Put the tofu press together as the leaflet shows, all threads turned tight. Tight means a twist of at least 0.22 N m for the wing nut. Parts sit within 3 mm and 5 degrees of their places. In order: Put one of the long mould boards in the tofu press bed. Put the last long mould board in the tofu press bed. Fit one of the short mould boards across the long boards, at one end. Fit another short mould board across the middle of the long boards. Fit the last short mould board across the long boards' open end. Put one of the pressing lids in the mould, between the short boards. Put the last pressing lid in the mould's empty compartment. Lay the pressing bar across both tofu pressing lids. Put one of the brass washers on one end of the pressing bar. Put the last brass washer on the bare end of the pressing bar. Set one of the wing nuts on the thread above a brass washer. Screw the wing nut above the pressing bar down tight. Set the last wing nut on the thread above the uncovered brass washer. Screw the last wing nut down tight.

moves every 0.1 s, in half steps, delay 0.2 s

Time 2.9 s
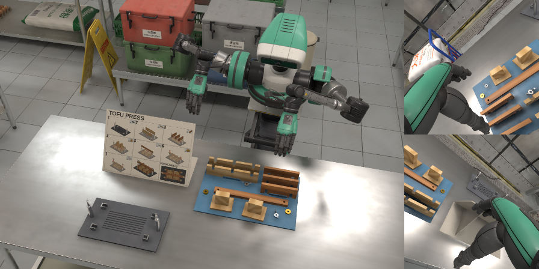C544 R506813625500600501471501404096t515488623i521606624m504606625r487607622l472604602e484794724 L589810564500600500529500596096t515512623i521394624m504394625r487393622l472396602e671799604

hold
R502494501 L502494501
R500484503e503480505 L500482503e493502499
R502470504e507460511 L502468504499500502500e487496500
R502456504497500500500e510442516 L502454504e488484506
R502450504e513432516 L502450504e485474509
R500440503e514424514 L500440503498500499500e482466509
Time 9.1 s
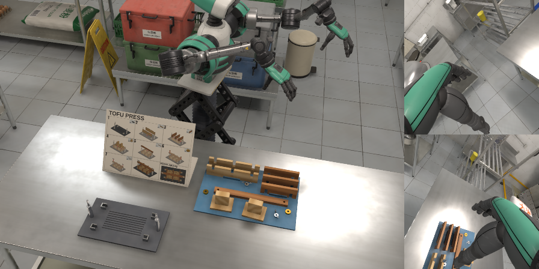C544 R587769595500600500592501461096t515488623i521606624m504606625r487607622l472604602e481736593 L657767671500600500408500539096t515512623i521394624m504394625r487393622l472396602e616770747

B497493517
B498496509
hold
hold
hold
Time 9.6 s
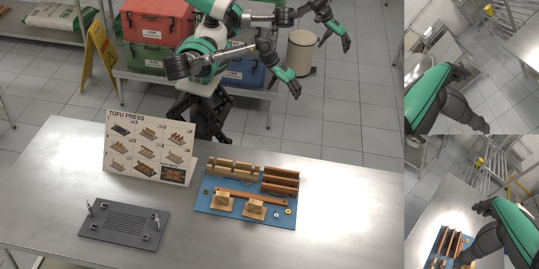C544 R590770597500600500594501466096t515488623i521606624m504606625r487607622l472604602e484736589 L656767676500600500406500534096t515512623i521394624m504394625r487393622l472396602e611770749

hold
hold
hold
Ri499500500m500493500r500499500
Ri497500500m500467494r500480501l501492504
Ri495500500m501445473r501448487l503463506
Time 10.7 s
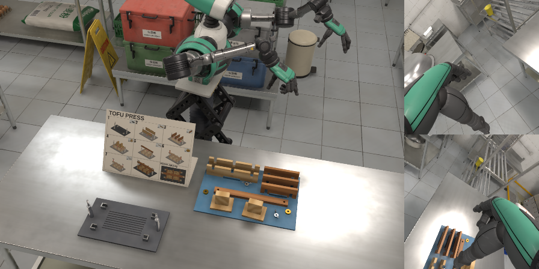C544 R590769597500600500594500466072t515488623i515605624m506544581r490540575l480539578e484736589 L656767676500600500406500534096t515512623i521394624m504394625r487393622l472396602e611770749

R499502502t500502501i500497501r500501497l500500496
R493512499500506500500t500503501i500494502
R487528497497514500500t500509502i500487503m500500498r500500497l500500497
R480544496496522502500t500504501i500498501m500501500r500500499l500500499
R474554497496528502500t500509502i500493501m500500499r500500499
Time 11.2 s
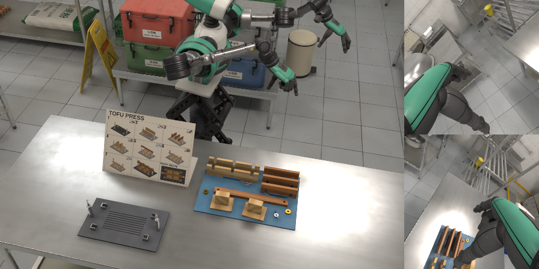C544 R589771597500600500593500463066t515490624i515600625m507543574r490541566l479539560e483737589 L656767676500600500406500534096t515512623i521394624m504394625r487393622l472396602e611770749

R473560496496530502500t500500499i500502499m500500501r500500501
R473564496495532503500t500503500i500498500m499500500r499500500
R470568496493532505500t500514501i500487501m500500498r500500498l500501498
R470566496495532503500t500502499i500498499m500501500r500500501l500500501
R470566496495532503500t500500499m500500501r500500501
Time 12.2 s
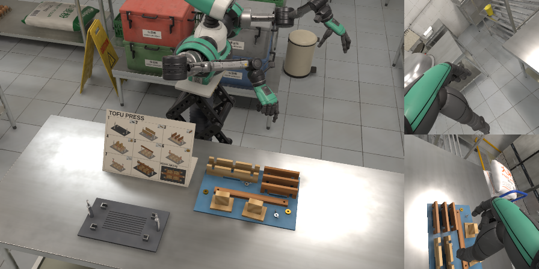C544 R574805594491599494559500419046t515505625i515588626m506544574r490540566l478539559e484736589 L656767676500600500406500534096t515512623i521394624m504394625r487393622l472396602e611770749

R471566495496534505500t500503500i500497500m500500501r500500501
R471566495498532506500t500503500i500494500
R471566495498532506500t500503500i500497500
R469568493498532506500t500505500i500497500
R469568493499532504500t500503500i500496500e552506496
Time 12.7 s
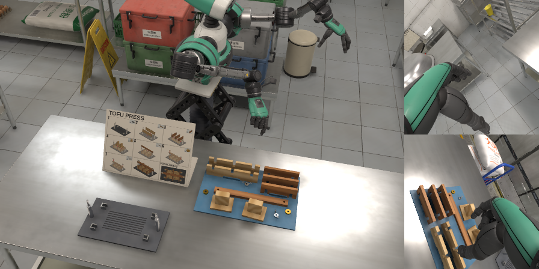C544 R566821593486599495536500407039t515509625i515583626m506544574r490540566l479539560e495735588 L656767676500600500406500534096t515512623i521394624m504394625r487393622l472396602e611770749

R471570495501532506500t500505500e553512494
R470570496501532506500i500495500
R471572495499532507500t500505500i500495500
R469574493501532506500i500494500
R469576493501532506500t500504500i500493500
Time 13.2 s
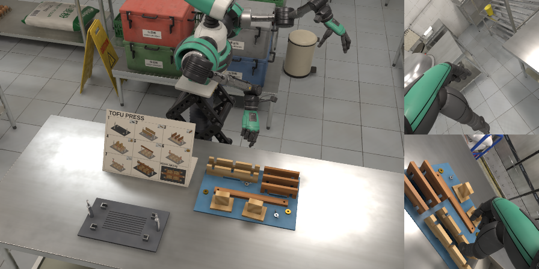C544 R557841592479598499505500400029t515516625i515576626m506544574r490540566l479539560e508739586 L656767677500600500406500534096t515512623i521394624m504394625r487393622l472396602e611770749

R472576493501532506500t500504500
R475572496501528506500t500505500i500496500
R483564496500520503500t500505500
R488550498500510500500t500502499i500497499
R496528499500504500500t500503500i500499500
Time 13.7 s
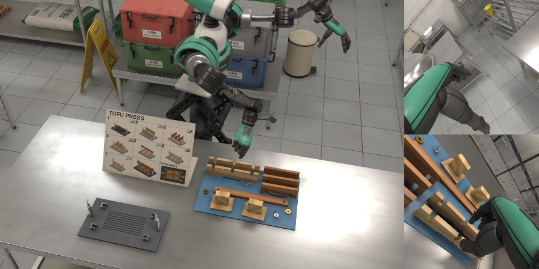C544 R551858590475597505482500402020t516522625i515569626m506544574r490540566l479539560e519749584 L656767676500600500406500534096t515512623i521394624m504394625r487393622l472396602e611770749

Rt499502500
hold
hold
hold
hold
R496512499502500501500
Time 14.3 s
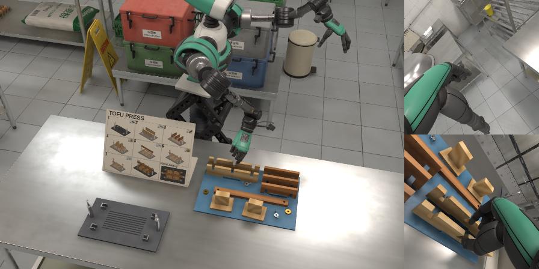C544 R550863590475597505479500402016t515525625i515568626m506544574r490540566l479539560e521751584 L656767676500600500406500534096t515512623i521394624m504394625r487393622l472396602e611770749

R490526500503500503500
R490532500
R496532499t500503500i500495500
R500530500t500505500i500493500
R500526500t500505500i500493500
R500514500t500505500i500492500
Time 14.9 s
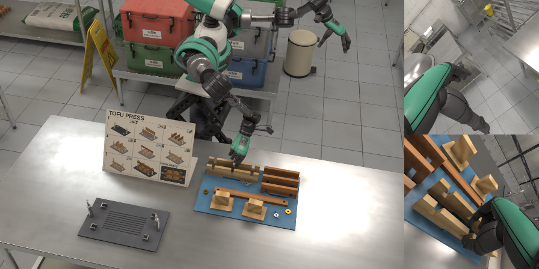C544 R549870590474596507479501402013t515527625i515566626m506544574r490540566l479539560e524755584 L656767676500600500406500534096t515512623i521394624m504394625r487393622l472396602e611770749

R500506500t500505500i501492500
Rt500505500i501492499
Rt500501500i501495499
Rt500505498i501493497m500500499r500500499l500500499
Rt501510497i502489496m500500497r500500497l500500498
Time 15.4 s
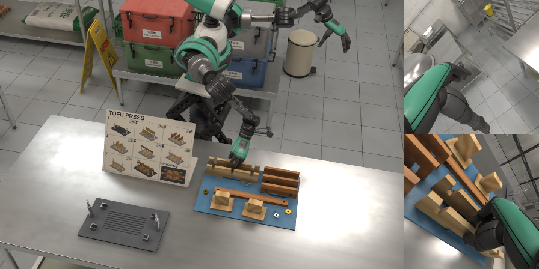C544 R548873590474596507479501402003t515532625i516556627m506544574r490540566l479539560e526757584 L656767676500600500406500534096t515512623i521394624m504394625r487393622l472396602e611770749

Rt501512496i502489496l501500497
Rm500500497r500500497
R500496500m500500497r500500497l501500497
R499478502t501510497m500500497r500500497
R499458502
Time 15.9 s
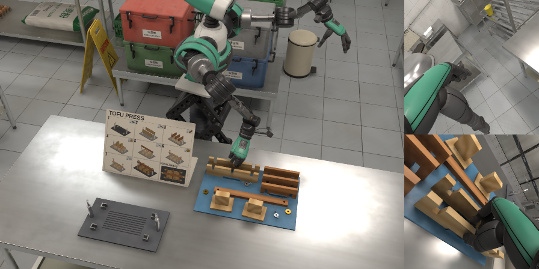C544 R548873590474596507479501402001t515533624i516555626m506544570r490540562l480539556e526757584 L656767676500600500406500534096t515512623i521394624m504394625r487393622l472396602e611770749

R498436496m500500497r500500497l500500498
R495420491e444454499
R490408477499500502500m500500497r500501497l500501498e430450500
R483404461e411454502
R472416439500500503500m500500497l500501499e401462505
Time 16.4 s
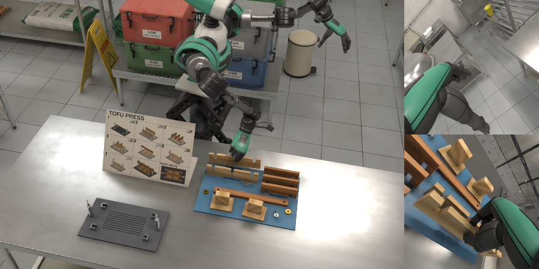C544 R548858589474596507479501402001t515533624i516555626m506544566r491540559l479539553e513747583 L656767676500600500406500534096t515512623i521394624m504394625r487393622l472396602e611770749

R462438420m500501498r499501499l500501499e409470511
R453464408499500504500e426472515
R447484403e449472518
R440498403r500501499l500501499e464472519
R432502406497498503500e471470520
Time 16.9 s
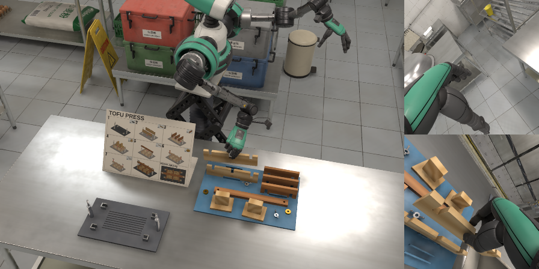C544 R538843568472596507479501402002t515533624i516555626m507545563r490541557l479541552e492739586 L656767676500600500406500534096t515512623i521394624m504394625r487393622l472396602e611770749

R420506417499498504500e478472521
R412504424
R405504436497500503500
R400506445497500503500
R394506456499500504500
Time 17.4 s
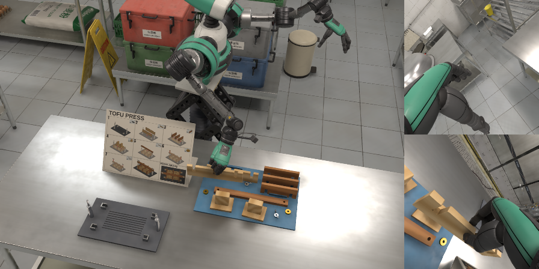C544 R519843549470595507479501402002t515533624i516555626m507545563r490542556l478542551e485732591 L656767676500600500406500534096t515512623i521394624m504394625r487393622l472396602e611770749

R392506464
R389506472499500504500e491480518
R387506478e492484517
R387506481e490490512
R389506482499500502500
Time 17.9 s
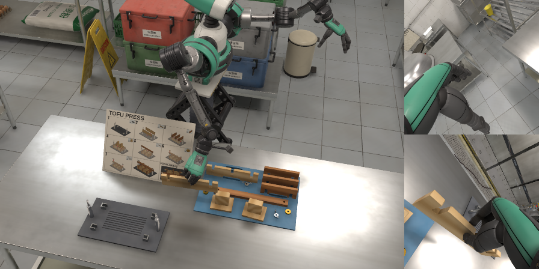C544 R492845539467594506480500402002t515533624i516555626m507545563r490542556l478542551e482727596 L656767676500600500406500534096t515512623i521394624m504394625r487393622l472396602e611770749

R389504482499500504500
R387506484
R387506481
R387508478497500503500
R390514473t502510497m500500499r500501500
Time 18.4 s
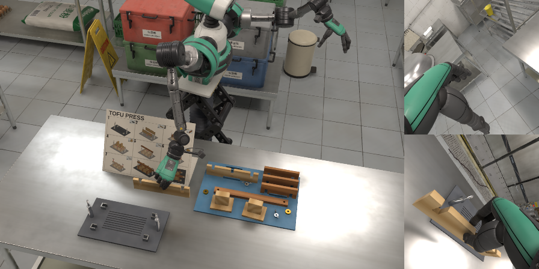C544 R459847534466594506480499402002t515533624i516555626m507545563r490542556l478542551e476728597 L656767676500600500406500534096t515512623i521394624m504394625r487393622l472396602e611770749

R396524470499500504500
R411542470
R433558474
R464560484
R486552491
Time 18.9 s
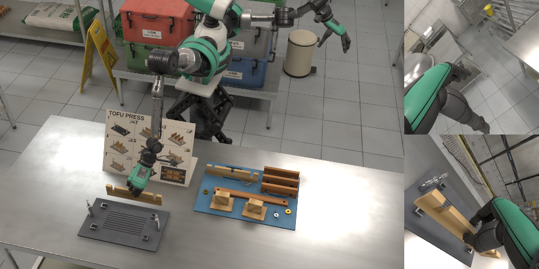C544 R436853528463593506480499402002t516533624i516555626m507545562r490543556l478542551e468740593 L656767676500600500406500534096t515512623i521394624m504394625r487393622l472396602e611770749

R500530497
hold
hold
hold
hold
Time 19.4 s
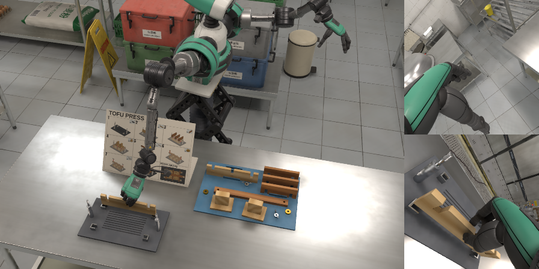C544 R433862526463593506480498402002t516533624i516555626m507545562r490543556l478542551e466746591 L656767676500600500406500534096t515512623i521394624m504394625r487393622l472396602e611770749

hold
R495504503499500502500
R489510507
R491514505
R497512500
R504508498
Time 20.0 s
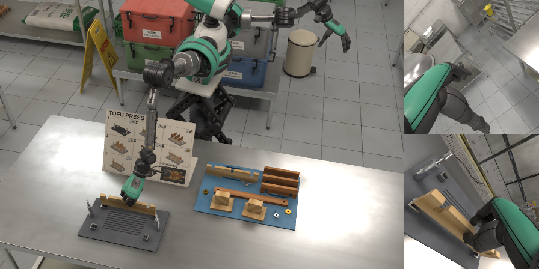C544 R432863527462593505480497402002t516533624i516555626m507545562r490543556l478542551e465748591 L656767676500600500406500534096t515512623i521394624m504394625r487393622l472396602e611770749

R507506501
R504504501
R502504501500500497500
R497506500499500494500
R497510500499500494500
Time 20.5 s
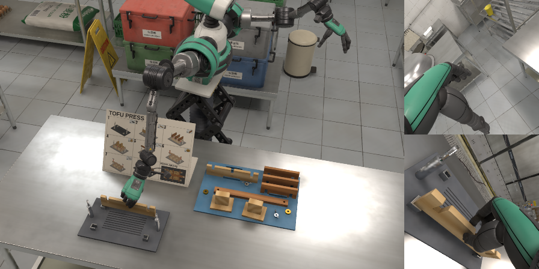C544 R432866526463593505480497402002t516533624i516555626m507545562r490543556l478542551e465749590 L656767676500600500406500534096t515512623i521394624m504394625r487393622l472396602e611770749

R497518500498500496500
R497522500
R500516500
hold
hold
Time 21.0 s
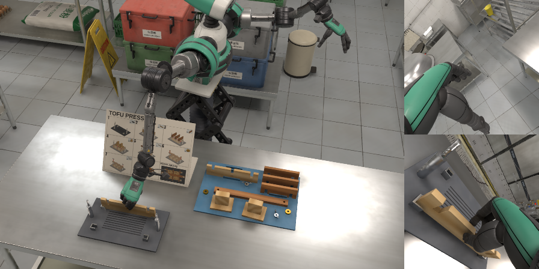C544 R432870527466594505480498402002t516533624i516555626m507545562r490543556l478542551e464753590 L656767676500600500406500534096t515512623i521394624m504394625r487393622l472396602e611770749

hold
Rt501505499i501495499
R500498500t499500500i500499500
Rt500499500i500501500
R500494500t500498500i500501500
R499474502i500502500
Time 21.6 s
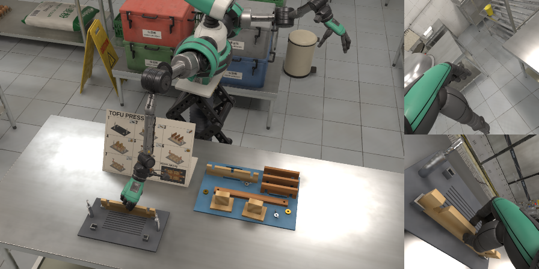C544 R432870527466594505480497402004t515532625i516557626m507545562r490543556l478542551e464753590 L656767676500600500406500534096t515512623i521394624m504394625r487393622l472396602e611770749

R503454503t500498500i499503500
R527446514t500494500i499509499m500499504r500499502l500499503
R555450527t500499500i499503499r500498506
R582462538501500498500t500496500i499505499m500499507r500499505l501498506
R596476544t500498500m500500505e521456512
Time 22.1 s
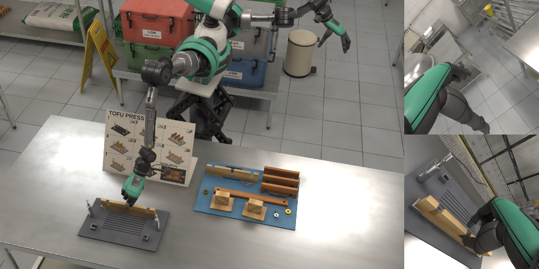C544 R437860529466594504480497402011t515527624i516563626m507544566r490541559l478541553e465743593 L656767676500600500406500534096t515512623i521394624m504394625r487393622l472396602e611770749

R602488546503500497500t500499500i500503500r500500502l500500503
R603492547t500501500m500500502r500500502l500500502
R603496547m500500502r500500502l500500502
R602496549501500498500m500500502r500500502
R602496549501500496500m500500502
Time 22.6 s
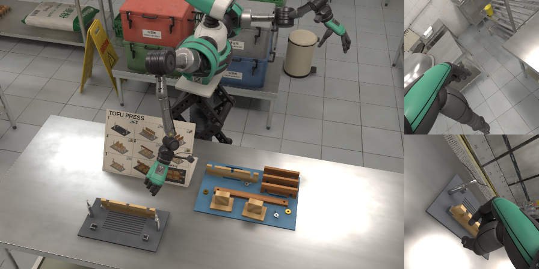C544 R463857540467594505480498402013t515527624i515566625m507543571r490541564l478539558e468735596 L656767676500600501406500534096t515512623i521394624m504394625r487393622l472396602e611770749

R603496547m499500502r500499501
R603498547r500499501
R603500547501500498500i500501500
R602498546t500499500
R603498545501500496500m500500501
